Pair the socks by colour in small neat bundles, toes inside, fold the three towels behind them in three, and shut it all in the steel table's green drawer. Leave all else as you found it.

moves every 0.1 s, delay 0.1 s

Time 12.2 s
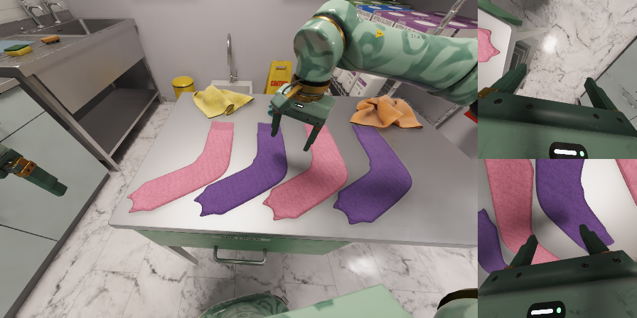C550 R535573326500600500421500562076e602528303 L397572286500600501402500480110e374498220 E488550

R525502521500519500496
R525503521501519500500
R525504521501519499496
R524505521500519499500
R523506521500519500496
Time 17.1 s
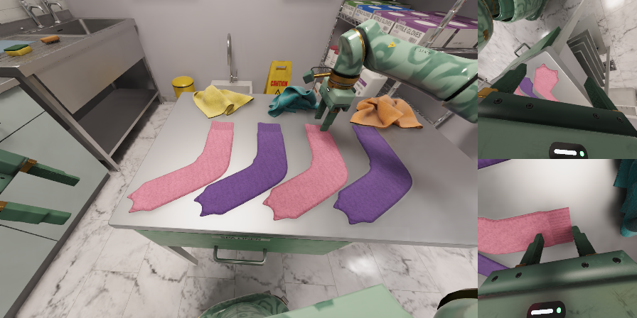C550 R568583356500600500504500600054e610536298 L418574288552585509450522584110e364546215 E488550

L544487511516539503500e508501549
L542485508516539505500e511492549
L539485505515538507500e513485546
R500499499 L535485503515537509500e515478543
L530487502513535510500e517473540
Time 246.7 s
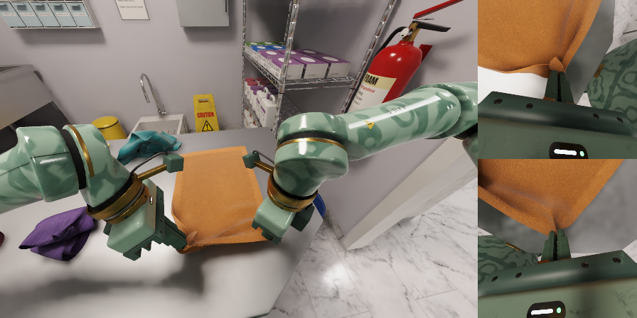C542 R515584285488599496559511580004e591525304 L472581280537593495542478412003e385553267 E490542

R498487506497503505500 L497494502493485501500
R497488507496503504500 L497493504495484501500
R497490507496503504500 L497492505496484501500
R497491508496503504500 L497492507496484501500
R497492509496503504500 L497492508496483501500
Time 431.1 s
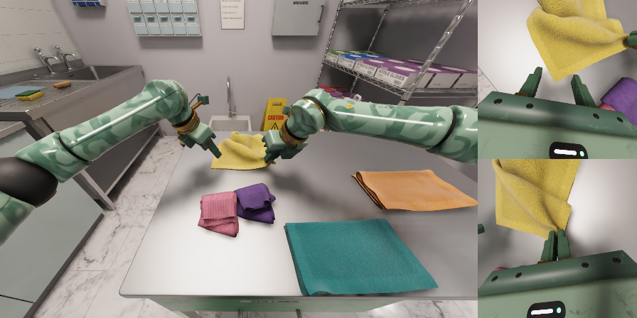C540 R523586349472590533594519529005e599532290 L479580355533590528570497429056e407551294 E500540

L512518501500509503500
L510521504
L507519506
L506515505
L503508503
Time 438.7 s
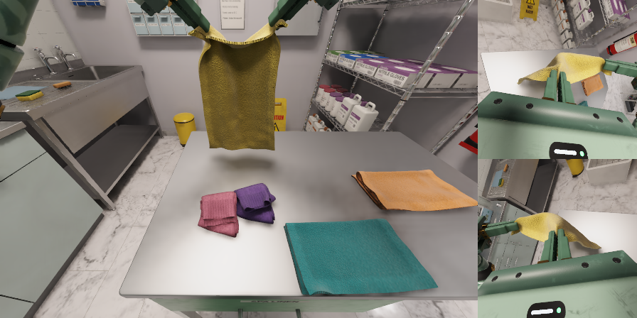C540 R518500360443564551582536545005e588504286 L482501360557564551582464455005e415515293 E500540

hold
hold
hold
hold
hold
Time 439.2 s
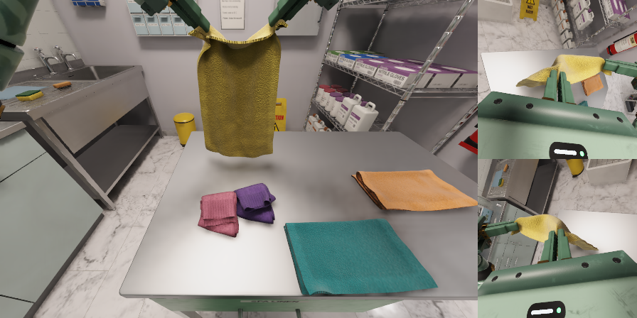C540 R518500360443564551582536545005e588504286 L482501360557564552582465455005e415515293 E500540

hold
hold
hold
hold
hold
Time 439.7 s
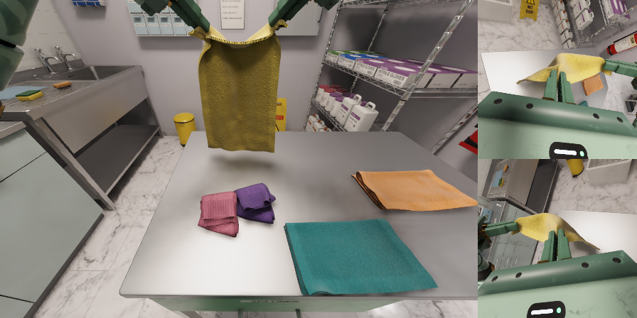C540 R518500360443564551582536545005e588504286 L482501360557564552582465455005e415515293 E500540

hold
hold
hold
hold
hold
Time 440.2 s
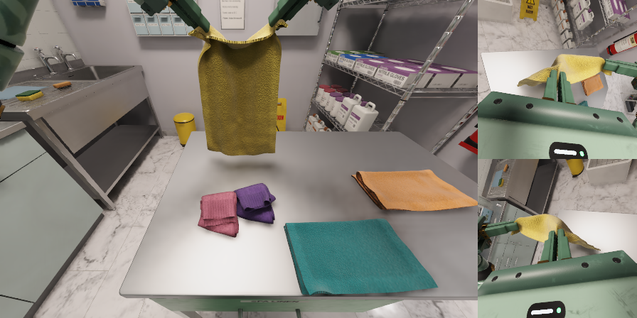C540 R518500360443564551582536545005e588504286 L482501360557564552582465455005e415515293 E500540

hold
hold
hold
hold
hold
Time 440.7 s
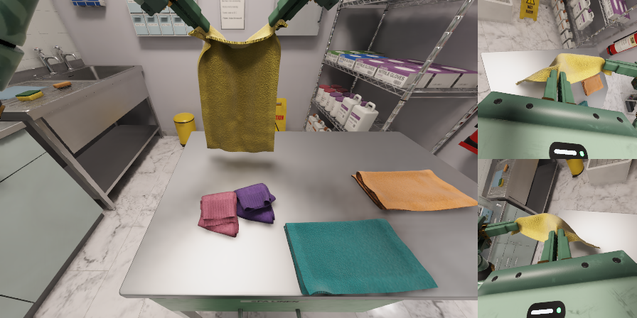C540 R518500360443564551582536545005e588504286 L482501360557564552582465455005e415515293 E500540

hold
hold
hold
hold
hold
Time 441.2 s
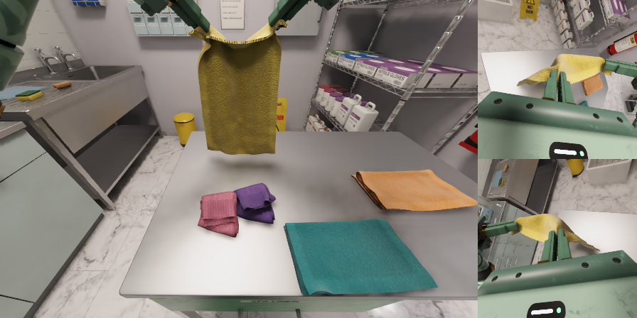C540 R518500360443564551582536545005e588504286 L482501360557564552582465455005e415515293 E500540

hold
hold
hold
hold
hold
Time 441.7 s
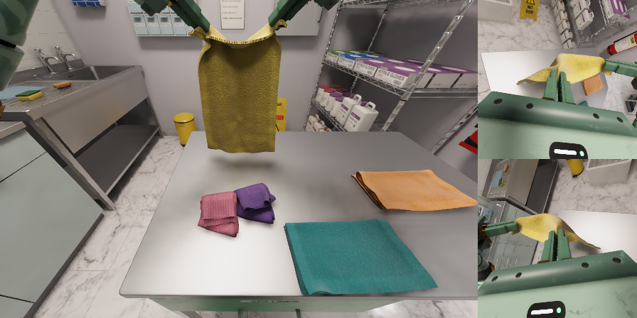C540 R518500360443564551582536545005e588504286 L482501360557564552582465455005e415515293 E500540

hold
hold
hold
hold
hold
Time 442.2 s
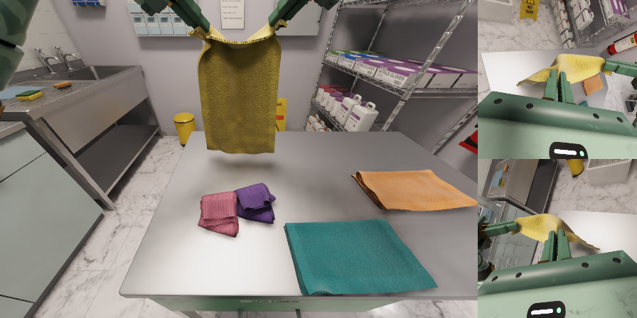C540 R518500360443564551582536545005e588504286 L482501360557564552582465455005e415515293 E500540

hold
hold
hold
hold
hold
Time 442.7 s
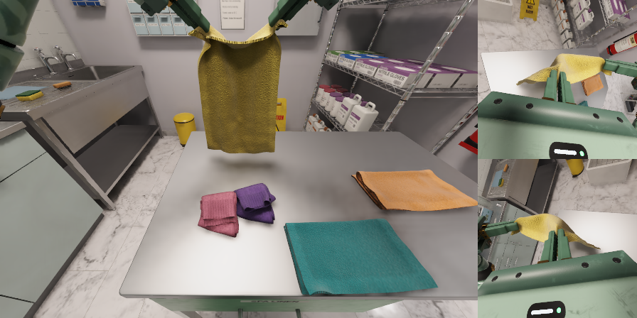C540 R518500360443564551582536545005e588504286 L482501360557564552582465455005e415515293 E500540

hold
hold
B500497500
B502488500
B504475501
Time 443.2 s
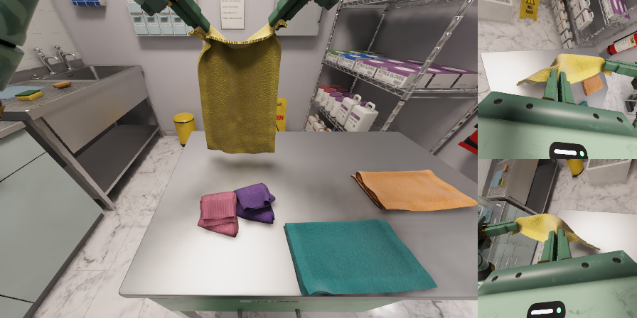C540 R518500360443564551582536545005e589504286 L482501360557564552582464455005e415515293 E500540

L503499500499500500500 B506461501
L504500500 B507451501
B509443501
B509438501
B509436501
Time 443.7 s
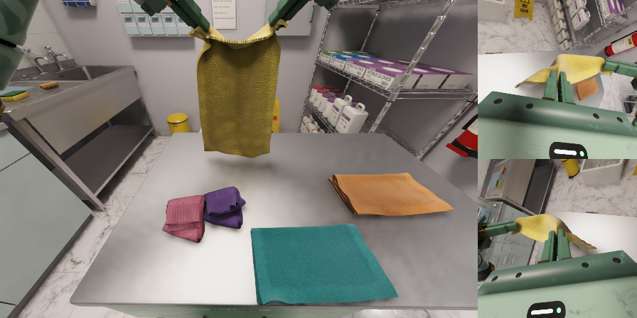C540 R518500360443564551582536545005e585504285 L482501360557565551582464455005e412515293 E500540

B509437501
B509442501
B508450501
L498499499 B506460501
B504472501
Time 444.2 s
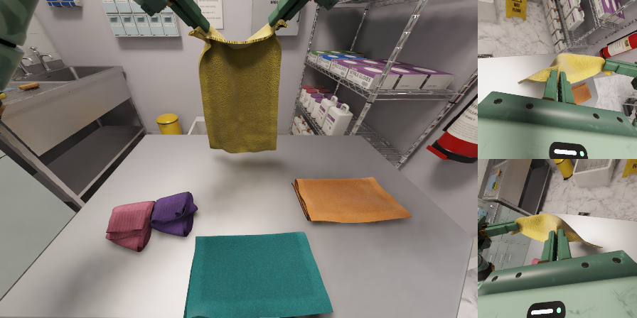C540 R518500360443564551581536545005e586504285 L482501360556565551582464455005e413515293 E500540

B502486500
hold
hold
hold
hold
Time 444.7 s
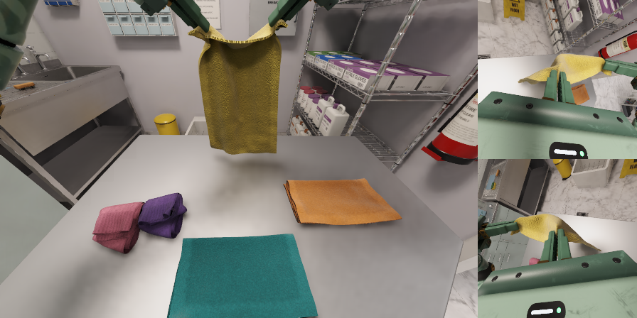C540 R518500360443564551582536545005e589504286 L482501360557565551582464455005e416515293 E500540

hold
hold
hold
hold
hold
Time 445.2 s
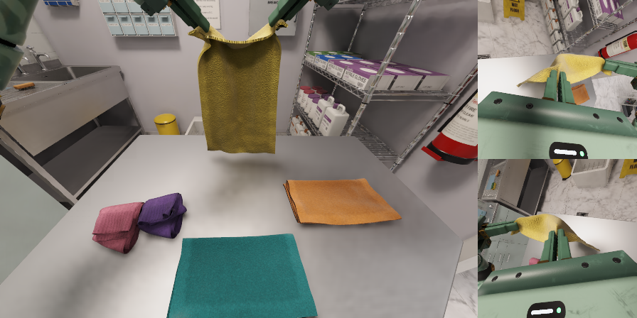C540 R518500360443564551582536545005e589504286 L482501360557565551582464455005e415515293 E500540

hold
hold
hold
hold
hold
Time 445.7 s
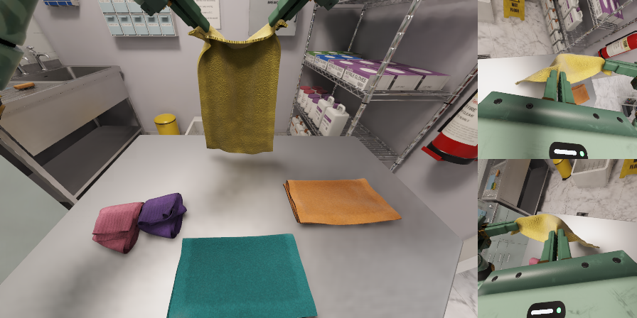C540 R518500360443564551582536545005e588504286 L482501360557565551582464455005e415515293 E500540

hold
hold
hold
hold
R501500508502501500500 L500500508502499500500
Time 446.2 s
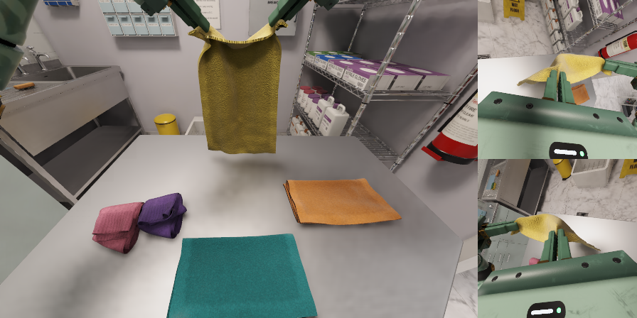C540 R518500360443564551582536545005e588504286 L482501360557565551582464455005e415515293 E500540

R501500517504502499500 L501500517504498501500
R501503525505502499500 L502502525506498501500
R501505529507503499500 L502504529507497501500
R502508530508503499500 L501506530507497501500
R501509528507503499500 L500508528507497502500
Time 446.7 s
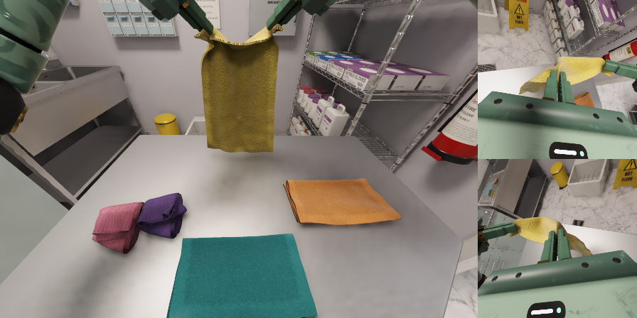C540 R518502371446561558584531545005e584505288 L483502371554561558584469455005e420516295 E500540

R501514526506503499500 L500513525507497502500
R500519522506503498500 L500519523506497501500
R500523512504501498500 L500523513504499501500
R500524501501500498500 L500524501501500502500
R500524488498498498500 L500524487498501503500
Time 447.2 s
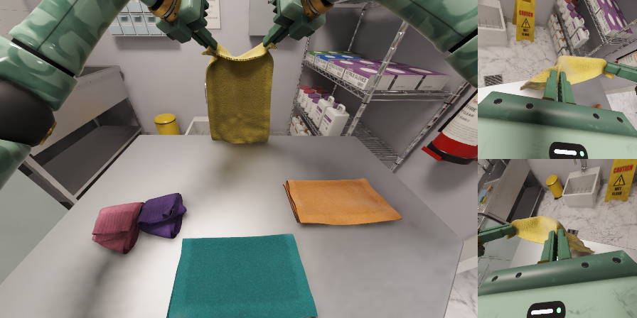C540 R518512382450557565586525544005e582511291 L483511382551557565586475454005e423522297 E500540

R500524479497497497500 L499525479497502503500
R500524477496497497500 L500525477496503503500
R500525478496497497500 L500525477496503503500e483510497
R500525478496497497500 L500524478496503503500e482508495
R500523478497497497500 L499523478496502503500e484509495
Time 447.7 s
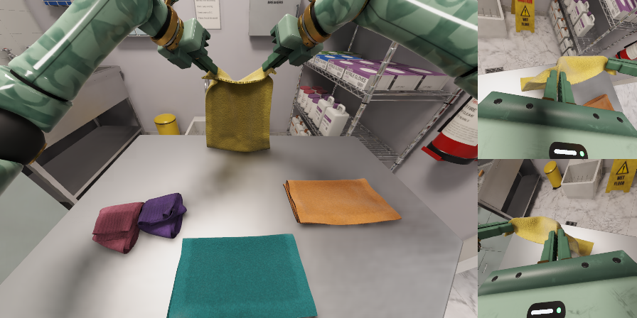C540 R518525372450563560585523547005e591516290 L483525372550563560585477453005e414530297 E500540

R499522478497497497500 L500522478496503503500e487510496
R499522478496497497500 L500522477497503503500
R500523477496497497500 L500523477497503503500
R500522477497497497500 L499522477496502503500
R500521476497497497500 L500521476496503503500
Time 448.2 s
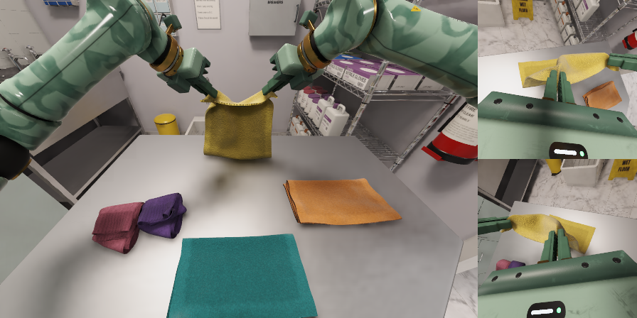C540 R518537361451569554584522549005e598520288 L483537361549568554584479450005e406535294 E500540

R500520476497497498500 L500520476497503502500
R500520477497497498500 L500519478497502502500
R500518480497498498500 L500517480497502502500
R500513484497498498500 L500513483498502502500
R500509487 L500510486498502502500
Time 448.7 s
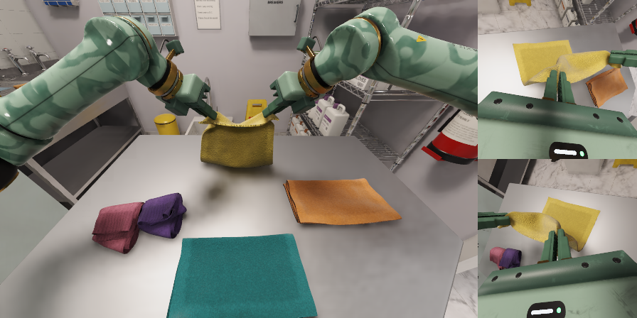C540 R518547350451573548583521551005e604523285 L482547350549573548583479448005e400540291 E500540

R500505492499499499500 L500505492
L500501497
hold
hold
hold
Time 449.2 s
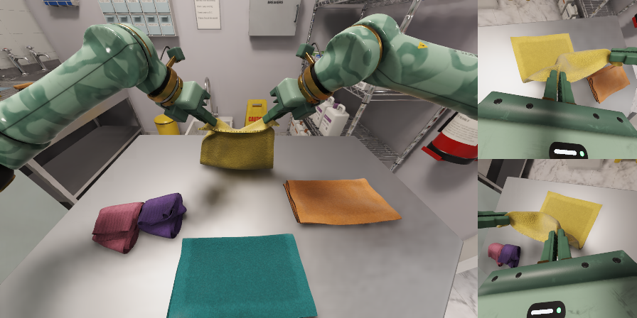C540 R518549347452574547583521552005e605524284 L482549347548574546582479447005e399540291 E500540

hold
R500498499
hold
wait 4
R499505493499499498500 L500505494500501501500
R499512487498498497500 L500511487498502503500
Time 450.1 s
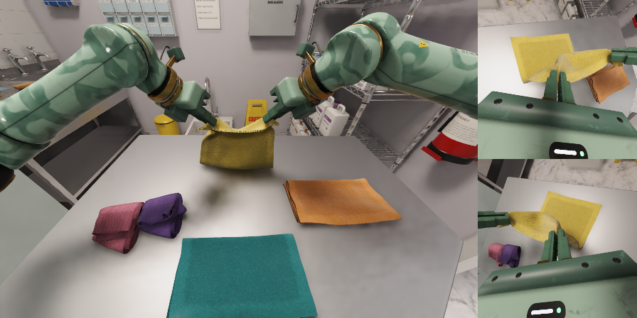C540 R518549347452574547583521552005e605524284 L482549347548574546582479447005e399540291 E500540

R500518481497497497500 L500518481497503504500
R500522478496496496500 L500521477496504504500
R500524476495496495500 L500524475495504504500
R499524475495496495500 L499524475495504505500
R500524475496496495500 L499524476496504505500
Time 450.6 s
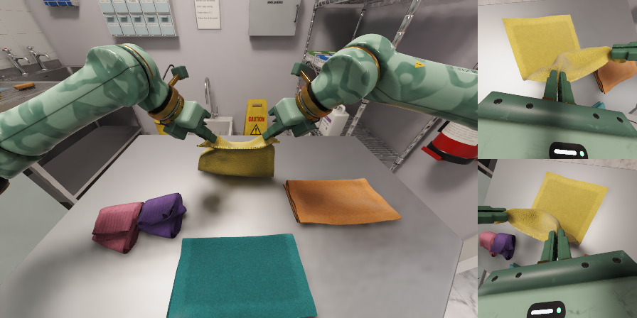C540 R518559338455580540581519555005e607526284 L482559338546579540581481444005e396543289 E500540

R500524476496496496500 L500523476496504505500
R500525476495496496500e502503499 L500524476495504505500
R500525476495496495500 L500524476495504504500
R500524476496496495500 L500524476496504504500
R499524475496496495500 L500524476496504504500
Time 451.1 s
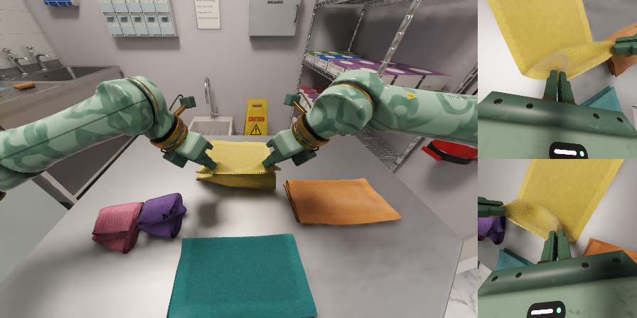C540 R518572326459586530579517559005e608528283 L482572326542586530578483440005e394546287 E500540

R500524476496496496500 L500524476496504505500
R500524476496496496500 L499524476496504505500
R501522478497496496500 L499521478497504504500
R500520480497496496500 L499518480498504504500
R500515484498496497500 L500514484498504503500
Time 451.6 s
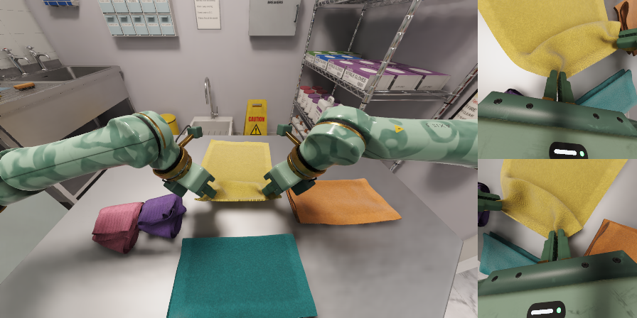C540 R518584314464590522576515563005e608531284 L482584314537590522576485436005e393550286 E500540

R500512488499497498500 L500511488498503502500
R500506494 L500505493
R500501497
hold
hold
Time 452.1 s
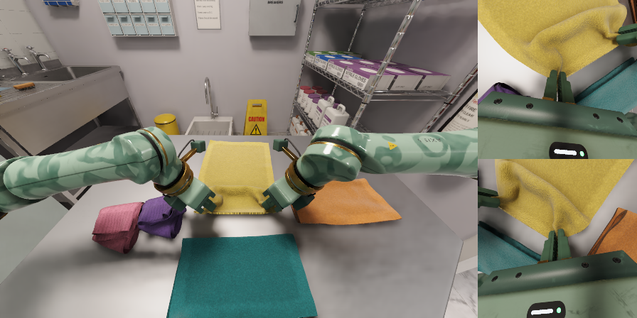C540 R518589309465592519574514565005e608533284 L482589309535592518574485434005e393552286 E500540

hold
R505502494500500499527 L495502495500500501527
R510504489499500499540 L490503491500500501540
R512498489499498499530 L487498491498496500533
R511489493499497499509 L488489494495490499509
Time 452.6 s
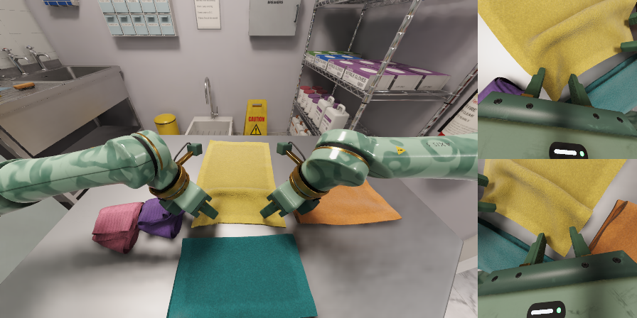C540 R520590306466592518574514565052e609534283 L479590307534592518574486434052e391552285 E500540

R507479498498496498500 L491480499492486499500
R504475501498495498500 L495476503490484499500
R502478504498495498500 L497479505490483499500
R501484504498494498500 L499485504491482499500
R500490504499493497500e495489502 L499491504492482499500
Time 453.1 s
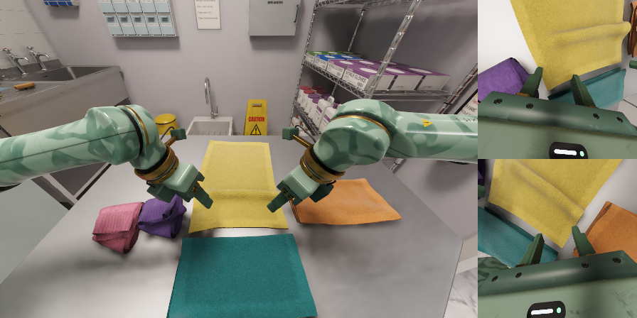C540 R523580306468594513569514571054e611529280 L476580307532594513588476460054e389544284 E500540

R500495504501492497503 L499495505493481500503
R500497504501492498500 L499497506494481500500
R500498504501492498500 L499498505494481500500
R500498504501492498500 L499497505494481500500
R500497504501492497500 L499497505494481500500
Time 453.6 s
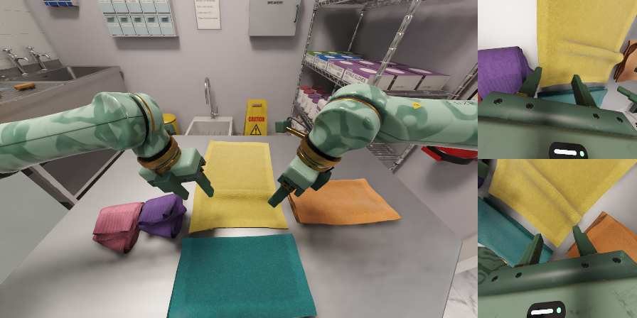C540 R523579308470595509559511580057e609525282 L475579310529595512596472495057e391539285 E500540

R501497505501492497500 L499497505494481500500
R500498505501492498500 L499498505493481500500
R500499504501492498500 L499498505494481500500
R500498505501491498500 L499499506494481500500
R499498505501491498500 L499498506494481500500
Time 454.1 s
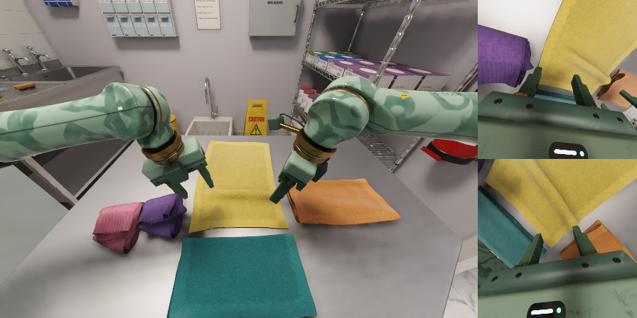C540 R524578311473596506547508588057e607524283 L475578313525596510591473532057e393535286 E500540

R499499505501492498500 L500499505494482500500
R499499505501492497500 L500498505494481500500
R500498505501492497503 L499499506494481500500
R499499505501492498500 L499499506494481500500
R499499506501492498500 L500499506494481500500
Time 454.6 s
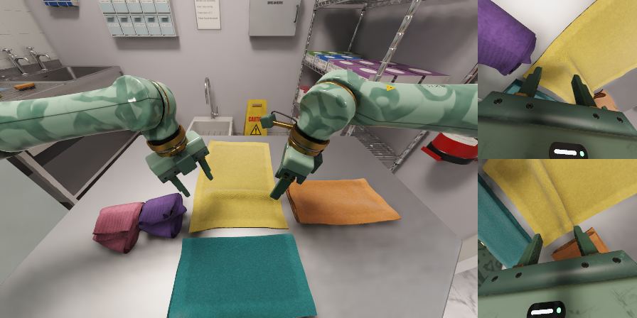C540 R523577314477597503533505594060e604522285 L475577317522597507574478563057e395531287 E500540

R498499506501491498500 L500499506494481500500
R498499506501491497500 L499498506494481500503
R497499506501492497500 L499499506494481500500
R497499506501492498500 L500499506494482500500
R497500506501492498500 L500499506494483500500
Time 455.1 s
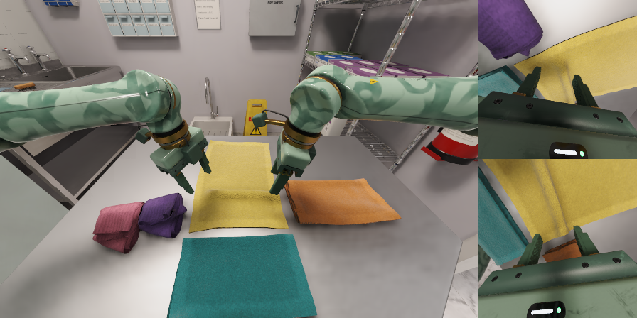C540 R522577318481598501518502598060e599521287 L474577320521598503548487587060e397528288 E500540

R498500505501493498500 L500499506495485500500
R498499504501495499500 L500500504496487500500e505491501
R498499503501496499500 L500499503497490500500e503492500
hold
L500499500
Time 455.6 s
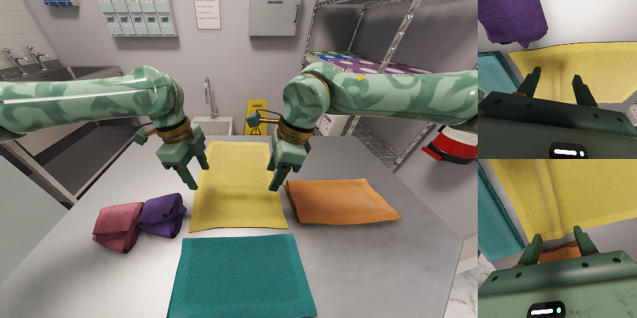C540 R521577320483599501507501600060e596520289 L474577323521598500526494596060e399524289 E500540

hold
hold
R499507506500499499503 L501508506499494501500
R499514512500499498504 L502516512497487502500
R499520512500498498500 L502522512496485503500
R499524508501498498500 L501523508497486503500
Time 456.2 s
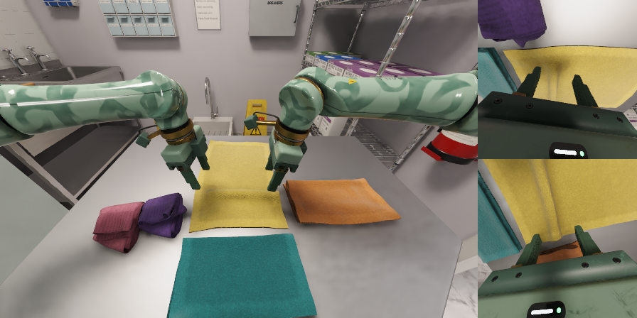C540 R521580323484599500506501600064e594521290 L475580325519598500518497598060e401525290 E500540

R499527503 L500525502
R500528500 L500525500500497500500
R501519500 L500518499
hold
R500500499
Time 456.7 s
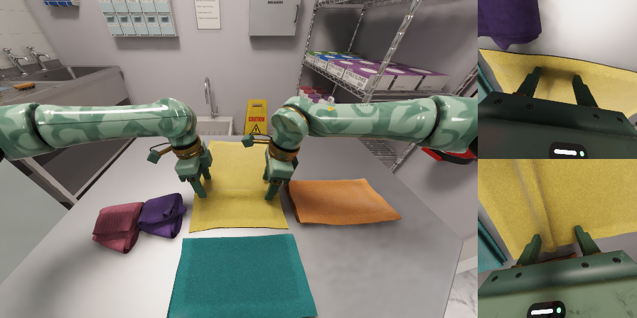C540 R520593325486599501505500600064e592527292 L475592327517599499505500600060e403530292 E500540

hold
hold
hold
R500500499
R500501499 L500501499
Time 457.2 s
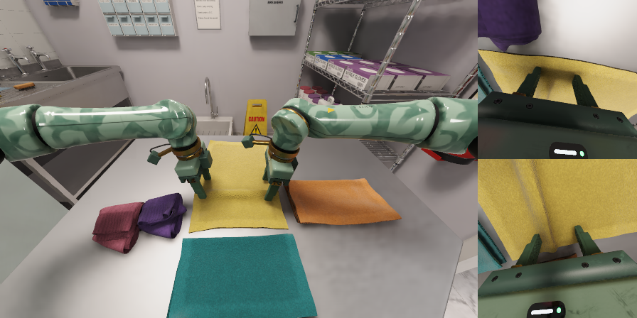C540 R520593325486599501505500600064e592527293 L475592327517599499505500600060e403530292 E500540

R500503499 L500502500
R499503500 L500502500
R499503500 L501502499
R499503499 L501502499500500500497
R500503499
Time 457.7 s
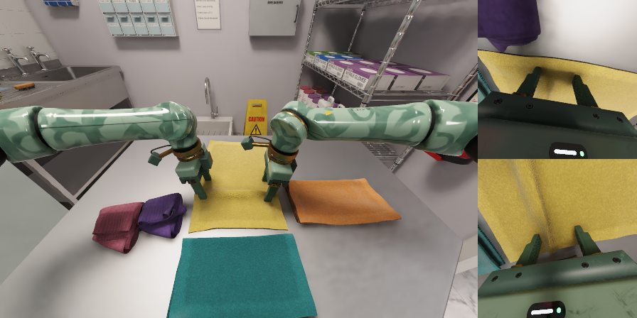C540 R520595325486599501505500600064e592528293 L475593327517598499505500600060e403531292 E500540

R500503499 L500501499
L500502499
R500503500
L500502500
hold
L500502500500500500503
hold
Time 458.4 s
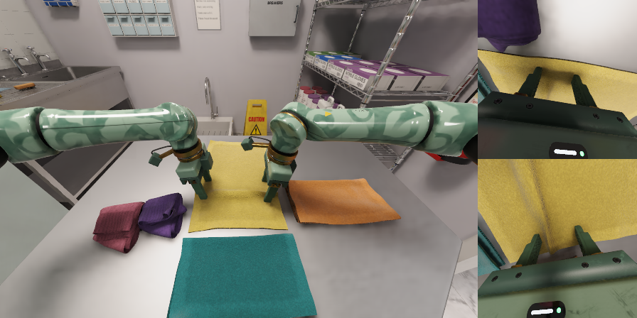C540 R520595325486599501505500600064e592528293 L475594328517599500505500600057e404531293 E500540

hold
hold
hold
R500503499500500500494 L500502500499500500495
hold
R500503500
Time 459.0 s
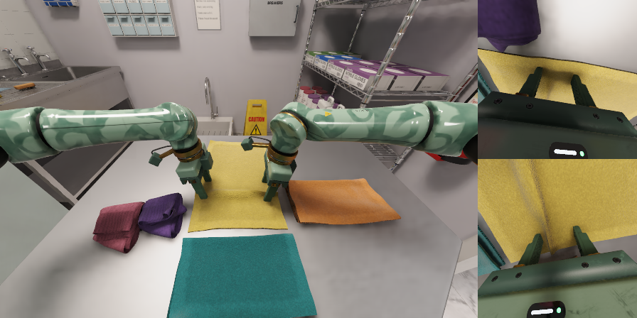C540 R520595325486599501505500600058e592528293 L475594328517598499505500600055e404531293 E500540

hold
R500503500500500500495 L500503499500500500494
hold
hold
hold
R500503500500500500494 L500502500500500500496
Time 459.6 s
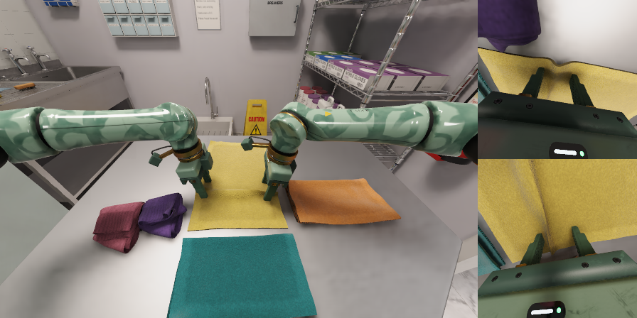C540 R520595325486599501505500600053e592528293 L476594328517598500505500600049e404531293 E500540

hold
L500503500
hold
hold
hold
hold
hold
hold
hold
hold
hold
L500502500
hold
L500503500
hold
hold
hold
hold
hold
R500504500
hold
R500503500
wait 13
R500504500
hold
R500503500
hold
hold
hold
hold
hold
hold
hold
hold
R500504500
hold
R500503500
R500503500500500500494 L500503500499500500494
hold
hold
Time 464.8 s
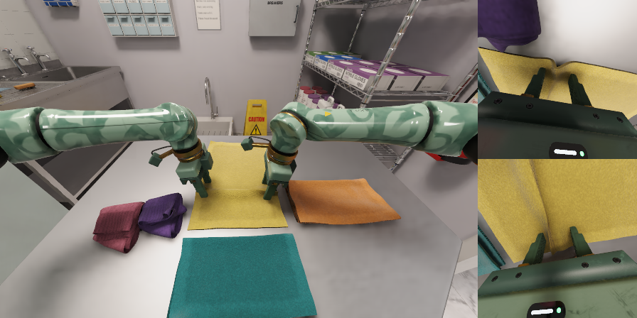C540 R520595325486599501505500600048e592528293 L476594328517598499505500600039e404531293 E500540

hold
R500504500500500500495 L500503500500500500495
hold
R500503500
hold
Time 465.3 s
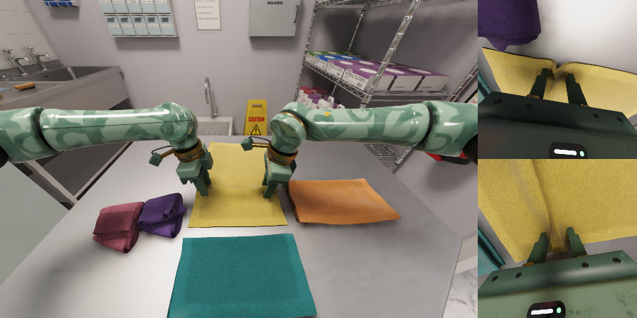C540 R520595325486599501505500600037e592528293 L476594328517598499505500600035e404531293 E500540

R500503500500500500494 L500503499500500500495
hold
hold
R500504500
R500504500500500500494 L500503500499500500495
R500503500
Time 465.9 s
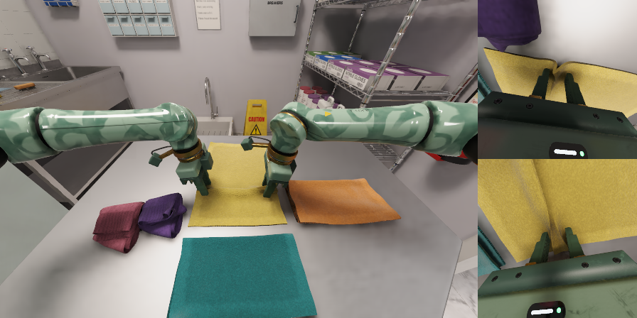C540 R520595325486599501505500600031e592528293 L476594328517598500505499600030e403531293 E500540

hold
hold
R500503500500500500495 L500503500500500500494
hold
hold
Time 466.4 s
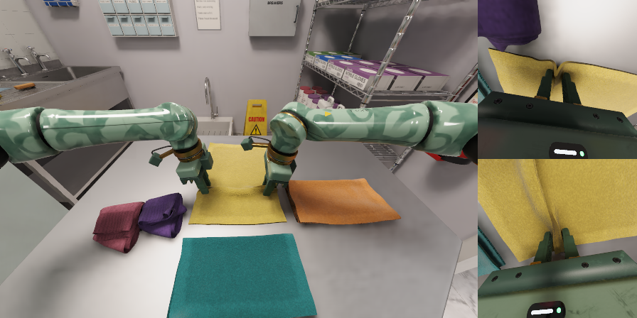C540 R520595325486599501505500600021e592528293 L476594328517598499505500600020e404531293 E500540

R500504500
R500504500500500500494 L499502500500500500495
R500503500 L499503500
hold
L500503500
R500504499500500500493 L500503500500500501494
